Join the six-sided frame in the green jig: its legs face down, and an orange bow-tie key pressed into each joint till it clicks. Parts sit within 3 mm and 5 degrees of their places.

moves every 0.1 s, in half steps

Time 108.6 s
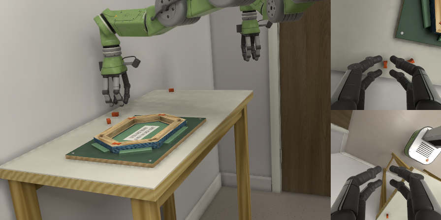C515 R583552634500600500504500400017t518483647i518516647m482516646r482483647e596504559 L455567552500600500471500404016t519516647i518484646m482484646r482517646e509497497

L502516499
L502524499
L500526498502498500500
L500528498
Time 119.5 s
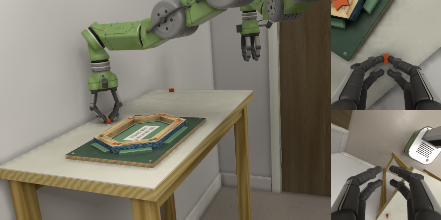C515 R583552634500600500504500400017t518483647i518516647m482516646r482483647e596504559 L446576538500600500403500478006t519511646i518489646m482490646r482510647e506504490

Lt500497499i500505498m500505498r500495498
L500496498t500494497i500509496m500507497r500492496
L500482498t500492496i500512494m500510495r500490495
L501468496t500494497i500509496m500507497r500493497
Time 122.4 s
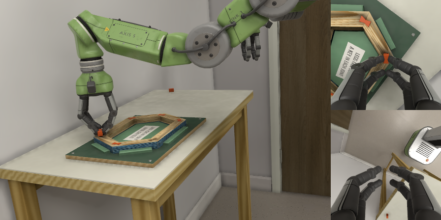C515 R583552634500600500504500400017t518483647i518516647m482516646r482483647e596503559 L451568485500600500400500493005t519510646i518490646m482492646r482508646e523519461

L502504500
L500502498t500499499i500502499m500501499r500499499
L500502498t500501500i500499500m500498500r500502500
Lt500502500i500498500m500497500r500503500
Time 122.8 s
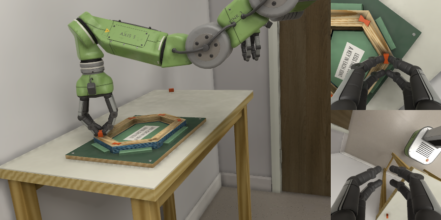C515 R583552634500600500504500400017t518483647i518516647m482516646r482483647e596503559 L451569485500600500400500493005t519511646i518489646m482492645r482508645e523519461

Lt500503500i500497500m500497500r500503500
Lt500503500i500497500m500497500r500503500
Lt500505500i500495500m500496500r500504500
Lt500505500i500495500
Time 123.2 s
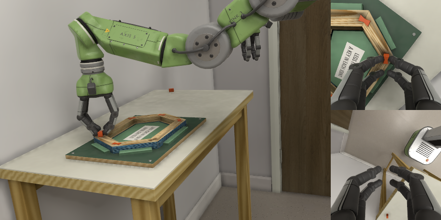C515 R583552634500600500504500400017t518483647i518516647m482516646r482483647e596503559 L451569485500600500400500493011t519514646i518487646m482489645r482511645e523519461

Li500495500
Lt500503500i500496501
Lt500501500i500499500
Lt500499500i500501500
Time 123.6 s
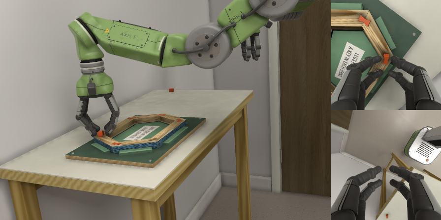C515 R583552634500600500504500400017t518483647i518516647m482516646r482483647e596503559 L451569485500600500400500493020t519518646i518482646m482487645r482513646e523519461

hold
L502496499
L502492499
L500490498m500498501r500502501
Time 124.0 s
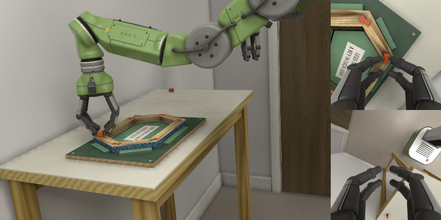C515 R583552634500600500504500400017t518483647i518516647m482516646r482483647e596503559 L451568485500600500400500493017t519516646i518484646m482487645r482513646e523519461

L500492498r500503501
L500494498t500500501i500500501m500497501r500503501
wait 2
Lr500501500
hold
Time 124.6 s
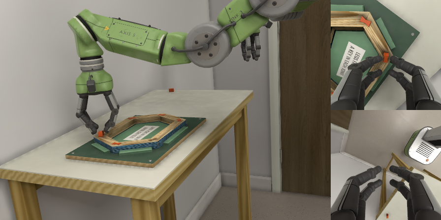C515 R583552634500600500504500400017t518483647i518516647m482516646r482483647e596503559 L451568485500600500400500493017t519516647i518484647m482484646r482516647e523519461

L502496499
L502492499
L500488498
L499486498
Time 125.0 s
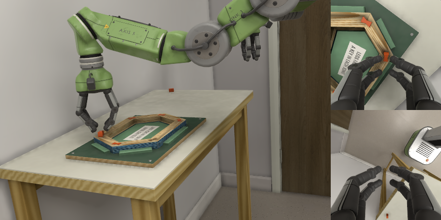C515 R583552634500600500504500400017t518483647i518516647m482516646r482483647e596503559 L451566485500600500400500493017t519516647i518484647m482484646r482516647e523518461

L491488496
L483494494
L481498493
L485500494
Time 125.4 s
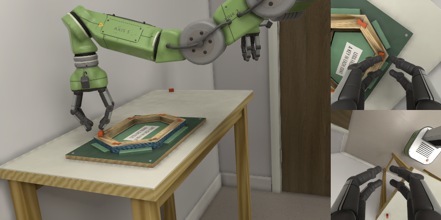C515 R583552634500600500504500400017t518483647i518516647m482516646r482483647e596503559 L447565484500600500400500493017t519516647i518484647m482484646r482516647e520517462

hold
L500502498
L502504499
L502506499
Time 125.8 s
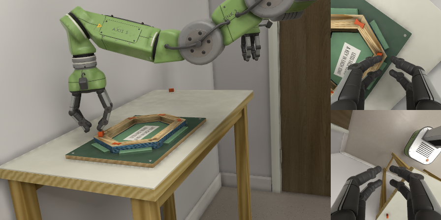C515 R583552634500600500504500400017t518483647i518516647m482516646r482483647e596503559 L447566484500600500400500493017t519516647i518484647m482484646r482516647e519517462

L502508499
L500510500
L500512500
L500512498
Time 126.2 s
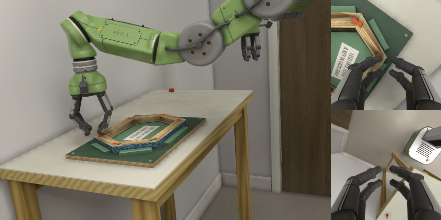C515 R583552634500600500504500400017t518483647i518516647m482516646r482483647e596503559 L446568484500600500400500493017t519516647i518484647m482484646r482516647e519518462

L502510499
L502510499
L502514499
L500518498
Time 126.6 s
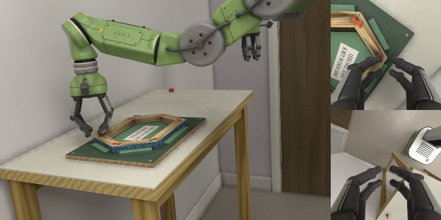C515 R583552634500600500504500400017t518483647i518516647m482516646r482483647e596503559 L447569484500600499400499493016t519516647i518484646m482484646r482516647e519518462

L500522498i500499501
L500524498
L501526496
L501526496i500499502
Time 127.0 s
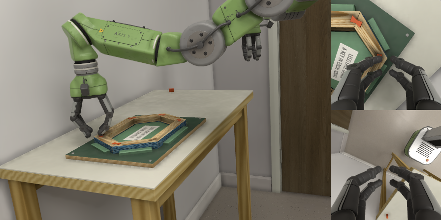C515 R584552634500600500504500400017t518483647i518516647m482516646r482483647e596503559 L447569484499600500400499493016t519516647i518484645m482484646r482516647e519518462

hold
Li500498503m500499502
Li500498504
hold
R492498498 L500524498i500498504m500499502
R478502498 L500512498m500498502
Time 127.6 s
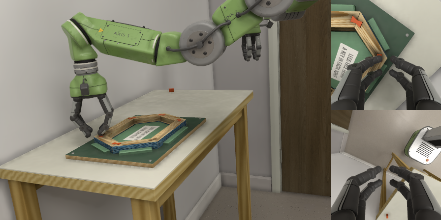C515 R583552634500600500504500400017t518483647i518516647m482516646r482483647e596503559 L447569484500600499400500493016t519516647i518484646m482484647r482516647e519518462

R457504497 L501496496i500497504
R429510496 L502478492
R409514493 L506458485t500502500i500495502m500498499r500502500
R397514492 L515444465t500507500i500493499m500494499r500508500
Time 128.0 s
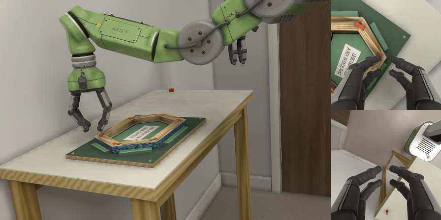C515 R569555633501600500504500400017t518483647i518516647m482516646r482483647e592505561 L446565483500600500400500493019t519517647i518481649m482482648r482516647e520517461

R392516493 L525444442t500513500i500489498m500488499r500513500
R388518494 L529448427t500516500i500485498m500484500r500517500
R386518493 L530456417t500518499i500482498m500482499r500518500
R384516493 L529472412t500518500i500481499m500481500r500519500
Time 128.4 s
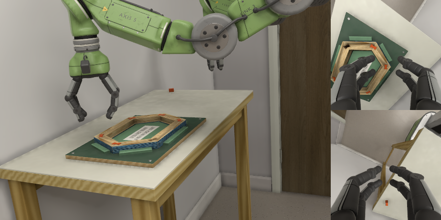C515 R543559632501600500504500400017t518483647i518516647m482516646r482483647e584507566 L453553467499600500400499493056t519537647i518464647m482465647r482535647e525514456

R384518493 L529488410t500518500i500481499m500481500r500519500
R384518493 L531496411t500518500i500481500m500481500r500519500
R384518493 L533498411t500518500i500481500m500481500r500519500
R386516495 L533500411t500516500i500481500m500481500r500519500
